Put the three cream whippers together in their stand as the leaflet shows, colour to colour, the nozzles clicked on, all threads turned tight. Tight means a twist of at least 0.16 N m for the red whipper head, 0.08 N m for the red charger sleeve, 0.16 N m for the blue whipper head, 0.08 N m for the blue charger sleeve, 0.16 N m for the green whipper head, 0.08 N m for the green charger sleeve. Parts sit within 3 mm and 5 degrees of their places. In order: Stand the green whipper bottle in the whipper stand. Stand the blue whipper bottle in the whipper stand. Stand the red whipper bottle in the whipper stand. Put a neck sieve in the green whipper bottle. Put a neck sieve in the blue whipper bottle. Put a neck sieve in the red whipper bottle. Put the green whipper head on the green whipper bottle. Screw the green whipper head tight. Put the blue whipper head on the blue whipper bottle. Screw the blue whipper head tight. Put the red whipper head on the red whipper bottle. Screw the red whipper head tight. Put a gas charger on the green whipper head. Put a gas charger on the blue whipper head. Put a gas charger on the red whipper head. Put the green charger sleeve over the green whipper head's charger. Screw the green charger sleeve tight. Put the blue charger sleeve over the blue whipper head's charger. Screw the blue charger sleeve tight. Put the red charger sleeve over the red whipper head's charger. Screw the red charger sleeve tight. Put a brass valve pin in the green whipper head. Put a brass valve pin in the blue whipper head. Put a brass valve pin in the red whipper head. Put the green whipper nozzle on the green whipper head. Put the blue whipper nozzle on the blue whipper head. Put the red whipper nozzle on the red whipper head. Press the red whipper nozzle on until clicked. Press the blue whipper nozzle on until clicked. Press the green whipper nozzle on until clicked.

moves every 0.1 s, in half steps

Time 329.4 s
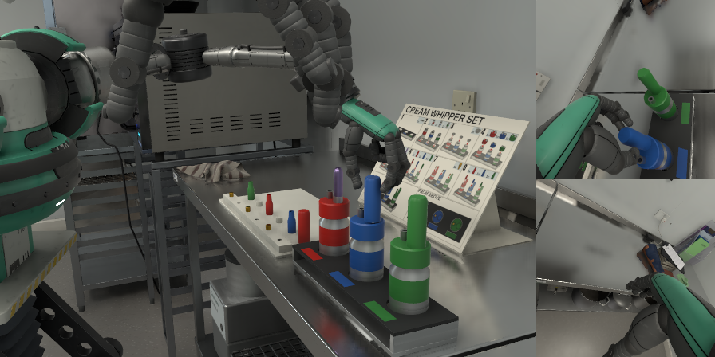C514 R492505326500600500599500486096t515488623i521606624m504606625r487607622l472604602e412511293 L539555455499600499409499541032t515477624i524430626m506430625r490459564l478460558e457502526

L498502499500392500500r500501501
L503500499500384500500r500501501
L504496497501382498500r500501501l501500501
L502500497502380501500e551486416
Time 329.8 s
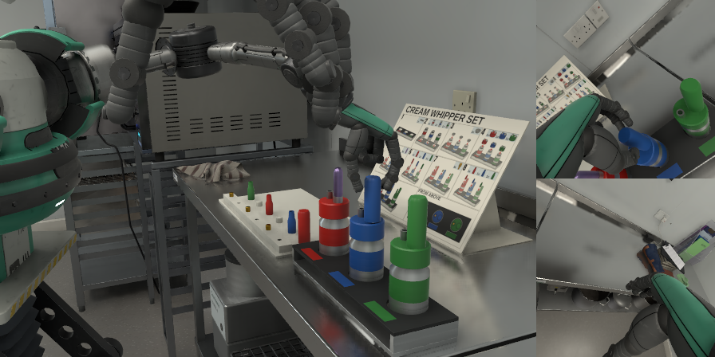C514 R492505326500600500599500486096t515488623i521606624m504606625r487607622l472604602e412511293 L539555455500600498406499466032t515477624i524430626m506430625r490460566l479461559e462500518

L501500498502380501500e550480402
L500500500502386501500
L500498500503402502500
L498500499503426504500e524504429
